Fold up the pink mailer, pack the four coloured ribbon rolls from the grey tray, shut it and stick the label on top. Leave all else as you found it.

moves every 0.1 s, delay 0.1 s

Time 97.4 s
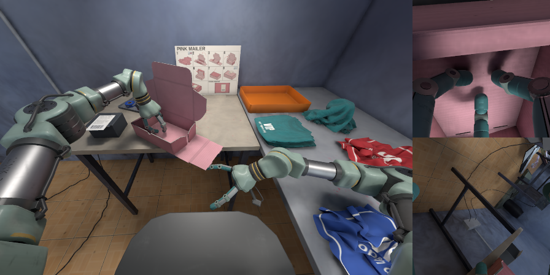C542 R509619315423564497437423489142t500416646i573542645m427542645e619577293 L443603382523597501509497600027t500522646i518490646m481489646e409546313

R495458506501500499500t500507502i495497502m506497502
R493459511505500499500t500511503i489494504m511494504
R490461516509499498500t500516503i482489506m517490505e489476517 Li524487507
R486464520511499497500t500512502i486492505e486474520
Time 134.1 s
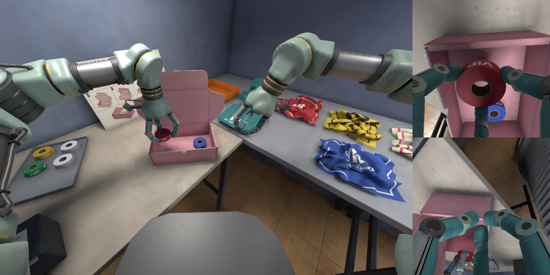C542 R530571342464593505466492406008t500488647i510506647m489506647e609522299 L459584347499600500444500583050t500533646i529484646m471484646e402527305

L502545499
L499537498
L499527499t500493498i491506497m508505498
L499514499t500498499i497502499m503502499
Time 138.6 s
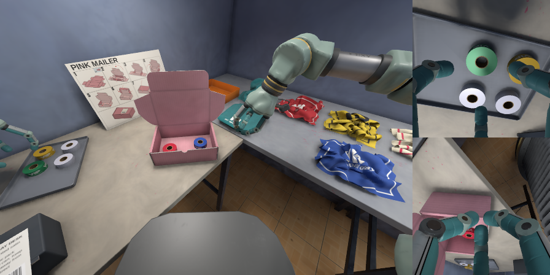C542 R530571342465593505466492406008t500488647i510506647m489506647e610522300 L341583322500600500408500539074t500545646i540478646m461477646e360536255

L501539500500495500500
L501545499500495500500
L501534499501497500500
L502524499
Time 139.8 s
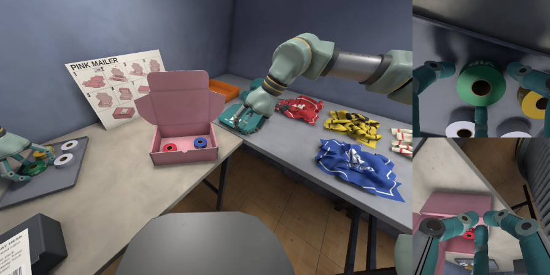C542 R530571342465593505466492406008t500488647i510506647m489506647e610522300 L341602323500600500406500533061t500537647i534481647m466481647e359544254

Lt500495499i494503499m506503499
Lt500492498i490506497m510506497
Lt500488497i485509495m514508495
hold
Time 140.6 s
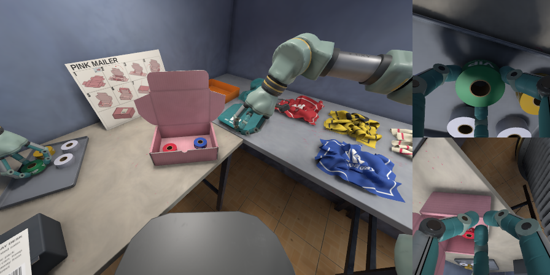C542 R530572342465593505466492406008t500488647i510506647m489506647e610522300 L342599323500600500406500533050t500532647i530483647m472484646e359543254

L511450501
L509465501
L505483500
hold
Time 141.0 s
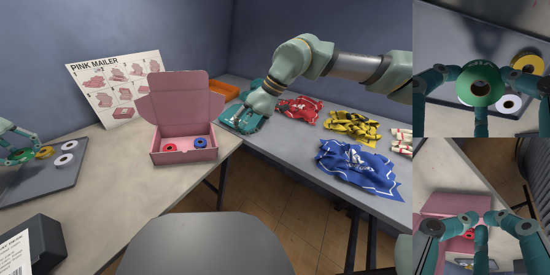C542 R530572342464593505466492406008t500488647i510506647m489506647e609523300 L344584323500600500406500533050t500532647i530483647m472484646e360537255

hold
hold
L524496503500505500500
L547494508500510500500
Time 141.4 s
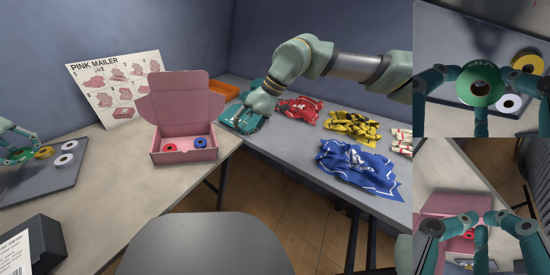C542 R530572342465593505466492406008t500488647i510506647m489506647e610523300 L346584324500600500406500534050t500532647i530483647m472484646e360537255

L563493511500514500500
L565493511500515500500
L564494511500515500500
L564494511500514500500
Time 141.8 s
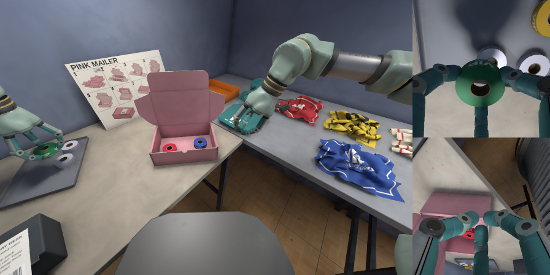C542 R530572342465593505466492406008t500488647i510506647m489506647e609523300 L369582329499600500414499551050t500532647i530483647m472484646e361535259

L564494511500514500500e513488525
L564493511500514499500
L564493511500514499500
L564493511500514499500
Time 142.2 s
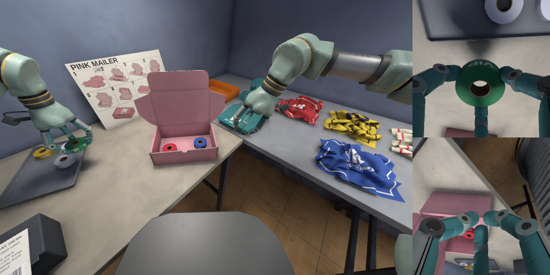C542 R530571342465593505466492406008t500488647i510506647m489506647e609522300 L390580333499600500423499564050t500532647i530483647m472484646e365531266

L564493512500515500500
L563494512500515500500
L564494512500514500500
L563494511500514499500
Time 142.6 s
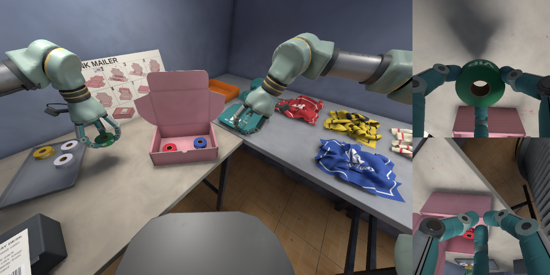C542 R530571342465593505466492406008t500488647i510506647m489506647e609522299 L413579338499600500437500578050t500532647i530483647m472484646e373528278

L564494510500514499500
L563494509500515499500
L564495507500515500500
L564496505500515500500
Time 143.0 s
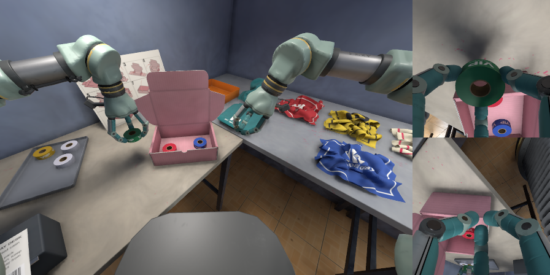C542 R530571342465593505466492406008t500488647i510506647m489506647e609522299 L440577342499600500454500589050t500532647i530483647m472484646e389524294

L564498503501515499500
L564499502501515499500
L564499501500515499500
L563500501500514500500
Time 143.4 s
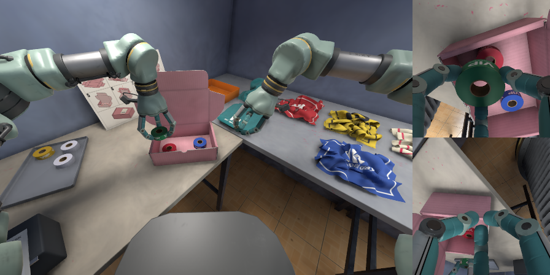C542 R530571342465593505466492406008t500488647i510506647m489506647e609522299 L464577344500600500473500596050t500532647i530483647m472484646e405522305

L556507501500513500500
L547516500501511500500
L531531500500508499500i486509495m513506496
L518542499500505499500
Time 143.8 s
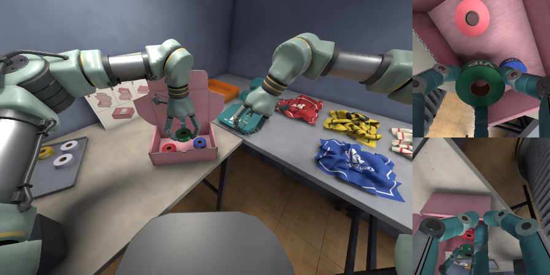C542 R530572342464593505466492406008t500488647i510506647m489506647e609522299 L482582344499600500487500599050t500532647i530483647m472483646e419525312

L507547499
L502544499
L499535499
L499525499t500492497i489506496m509505497
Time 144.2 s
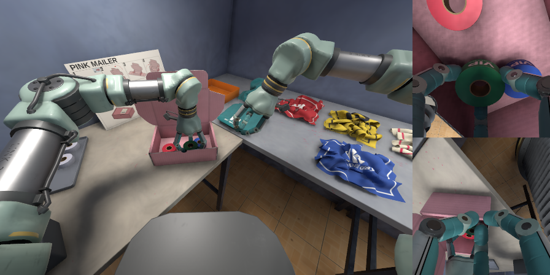C542 R530572342464593505466492406008t500488647i510506647m489506647e609522299 L484599344500600500489500599050t500532647i530483647m472483646e420536315

L499513499t500497499i496502499m503502499
L499505499t500501500i501500500m499500500
Lt500502500i502499500m498499500
Lt500503500i503499500m497498500
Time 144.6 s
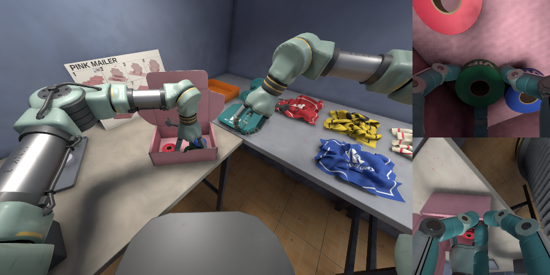C542 R530571341464593505466492406008t500488647i510506647m489506647e609522299 L484603345500600500489500599053t500534647i532482647m470483646e420538316

Lt500504500i503498500m497498500
Lt500507500i505497500m495497500
Li503498500
hold
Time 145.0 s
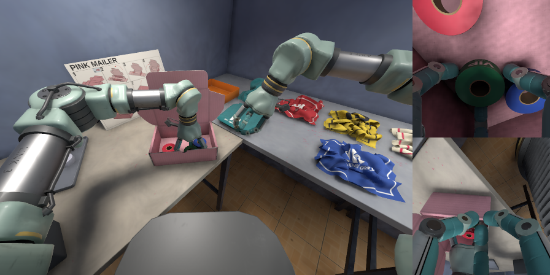C542 R530572342464593505466492406008t500488647i510506647m489506647e609522299 L484603345500600500489500599064t500540647i536480647m466480646e420538316

hold
L499495499
L499475499
L499454499
L495442498501499500500
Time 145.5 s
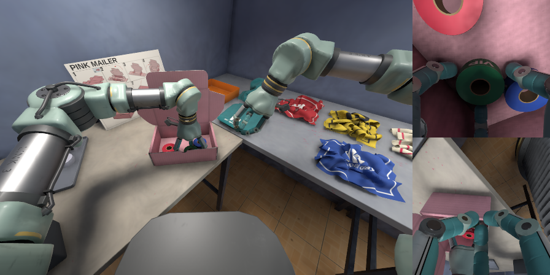C542 R530572342464593505466492406008t500488647i510506647m489506647e609522299 L484601344500600500489500599066t500541647i536480647m465479646e420537315

L489445497500497500500t500501500i501499500m498499500
L476457498500494500500
L463471498500491500500t500502500i502498500m498499500
L449484498500488500500
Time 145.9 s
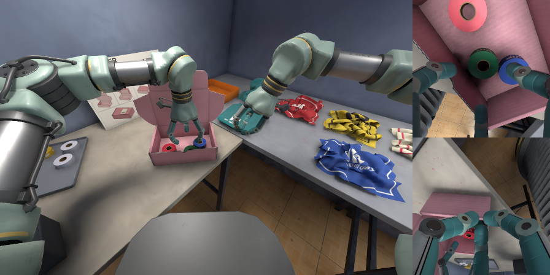C542 R530571342464593505466492406008t500488647i510506647m489506647e609522299 L478580344500600500484500599068t500542647i537479647m463478646e414523310

L441492497500485500500t500503500i502499500m498499500
L437496496500484500500t500502500
L437497496500484500500t500502500i502499500m498499500
L437498497500485500500
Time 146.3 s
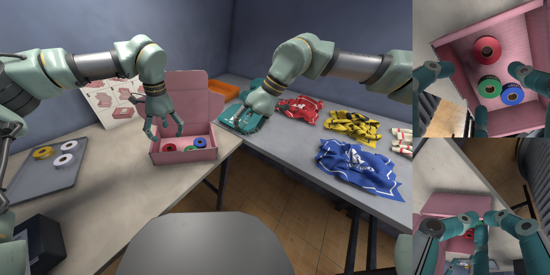C542 R530572342464593505466492406008t500488647i510506647m489506647e609522299 L460577343500600500468500595072t500544647i538478647m462478646e402522303

L438499497500485501500t500501500
L438500498500485501500
L438500498500486501500
L437501498501486501500
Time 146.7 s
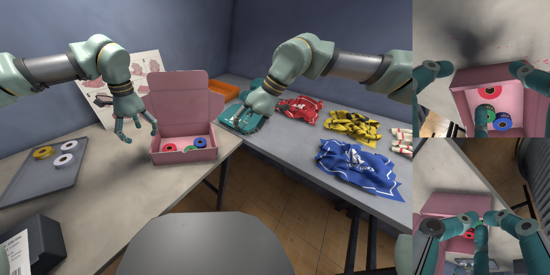C542 R530571342464593505466492406008t500488647i510506647m489506647e609522299 L434577343500600500448500586075t500546647i539477647m461477646e384525290

L438502498501486502500
L438502498501486502500
L438502499501487501500
L438502498502487501500
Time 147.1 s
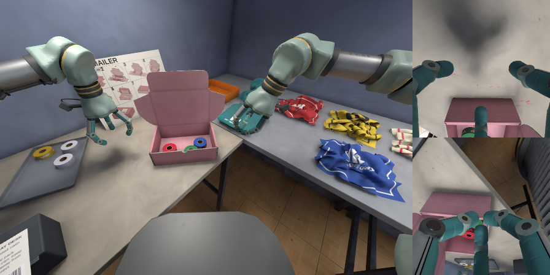C542 R530571342464593505466492406008t500488647i510506647m489506647e609522299 L414578342499600501436498576075t500546647i539477647m461477646e376526283

L439502498502487501500
L439503498502486502500
L439502499501486502500
L439502499501486502500
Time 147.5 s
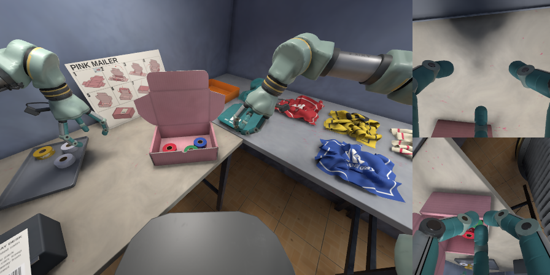C542 R530571342464593505466492406008t500488647i510506647m489506647e609522299 L388580342497600503422496562075t500546646i539477647m461477646e369530272

L439502498502487501500
L439502498502487501500
L438502498502487501500
L439502499502486501500
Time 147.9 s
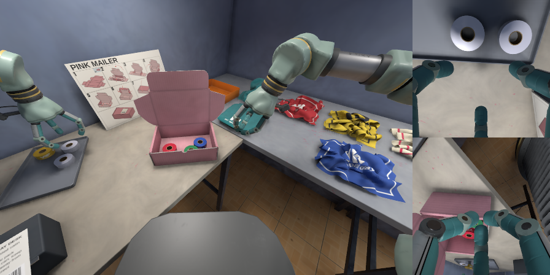C542 R530571342465593505466492406008t500488647i510506647m489506647e609522299 L367581342496600504413495550075t500546646i539477647m461477646e366532269

L439502498502486501500
L439502498502486501500
L443501498502488502500
L462500499502492502500
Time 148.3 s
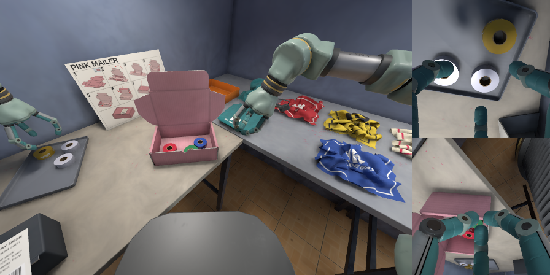C542 R530571342465593505466492406008t500488647i510506647m489506647e610522299 L341582341495600505405494531075t500546646i539477647m461477646e368533273

L483499499501496501500
hold
hold
hold
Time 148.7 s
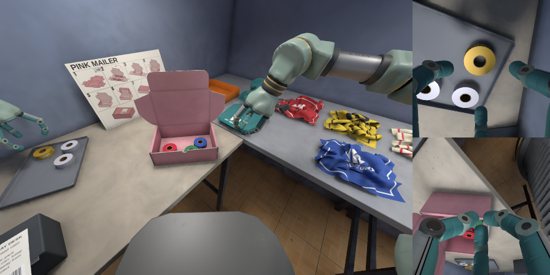C542 R530571342465593505466492406008t500488647i510506647m489506647e610522299 L334583341494600506404493526075t500546646i539477647m461477646e369534275

L500519500500503501500
L499538501500505501500
L498544500
L500534500500502500500
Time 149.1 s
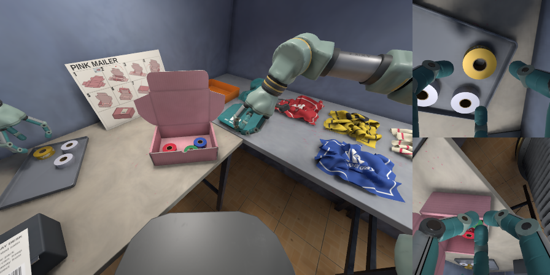C542 R530571342464593505466492406008t500488647i510506647m489506647e609522300 L333589342493600506405492529075t500546647i539477647m461477646e368537275

L501524499500501500500
L502519498
L502512498
hold
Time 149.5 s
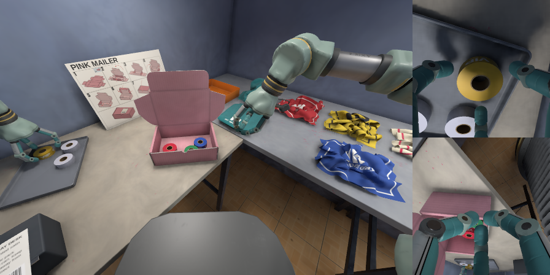C542 R530571342465593505466492406008t500488647i510506647m489506647e610522299 L333602342494600506405492531075t500546647i539477647m461477646e367543274

hold
Lt500496500i496502500m503502500
Lt500488500i490506500m510506500
Lt500488500i490506500
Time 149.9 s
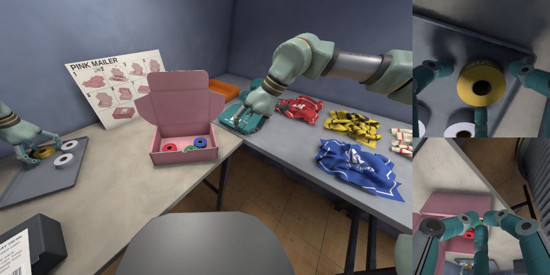C542 R530571342465593505466492406008t500488647i510506647m489506647e609522299 L333602342494600506405492531071t500543647i538478647m462478646e367543274

Lt500489500i490506500m510506500
Lt500497499i496502499m504502499
Lt500494498i491505497m507505498
Lt500490496i486508495m512507495
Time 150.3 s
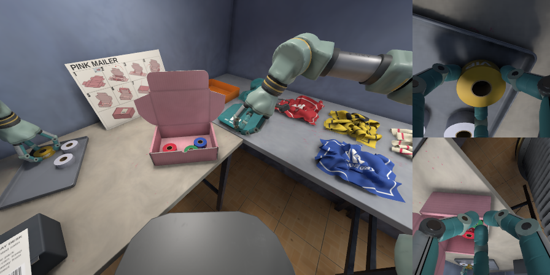C542 R530571342465593505466492406008t500488647i510506647m489506647e610522299 L333602342494600506405492531052t500534647i530483647m471483646e367543274

Lt500489497m513507496
L501495499t500490497
L502480499i488508496m512507496
L505463499
